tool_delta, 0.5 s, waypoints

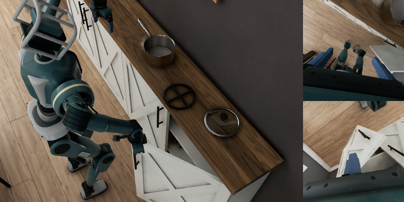R -65 1350 717, 7 100 5, -25 -3 97, 0. L -255 1120 1324, 0 100 0, 73 0 -68, 110. Camera 2298, 0 80 60, 100 0 0

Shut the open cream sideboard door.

R484512595499497511501 L505445501500500493500
